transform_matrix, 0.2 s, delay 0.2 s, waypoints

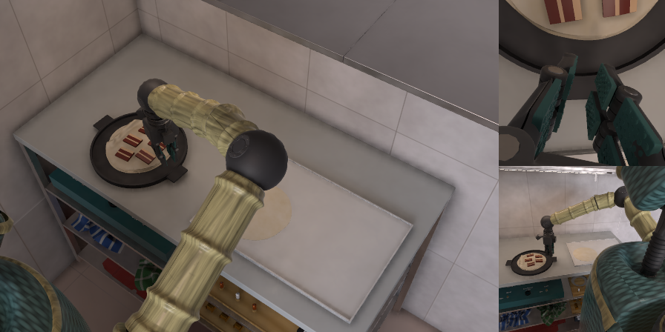R 716 186 79, 0 0 -100, 91 -42 0, 22. Camera -17 -600 1340, 51 35 -78, 55 -83 -1
matrix: 0.422 0.907 0.000 0.716 0.907 -0.422 -0.003 0.186 -0.003 0.002 -1.000 0.079; gripper: 0.022

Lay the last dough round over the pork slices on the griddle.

matrix: 0.680 0.734 -0.007 0.724 0.734 -0.680 -0.005 0.115 -0.009 -0.002 -1.000 0.079
